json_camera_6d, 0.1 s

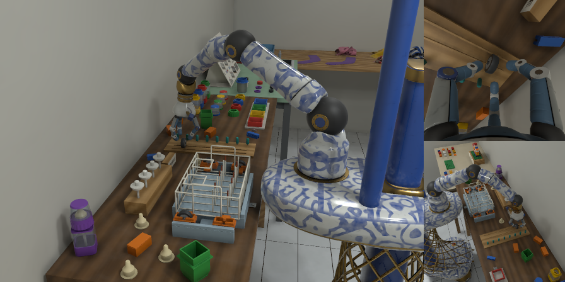R -119 -23 1578, -10 90 42, -98 -17 12, 48, tips 0 -32 146, 28 16 146, -27 16 147. Base. Camera 686, -1 -91 -41
{"arm": {"position": [-0.119, -0.023, 1.578], "rotation": [-0.182, 0.395, -0.900, -0.978, -0.169, 0.124], "gripper": 0.048, "thumb": [0.000, -0.032, 0.146], "index": [0.028, 0.016, 0.146], "middle": [-0.027, 0.016, 0.147]}, "base": [0.000, 0.000, 0.000]}

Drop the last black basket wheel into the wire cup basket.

{"arm": {"position": [-0.118, -0.011, 1.582], "rotation": [-0.184, 0.395, -0.900, -0.977, -0.171, 0.125], "gripper": 0.040, "thumb": [0.000, -0.028, 0.146], "index": [0.025, 0.015, 0.146], "middle": [-0.022, 0.013, 0.147]}, "base": [0.000, 0.000, 0.000]}
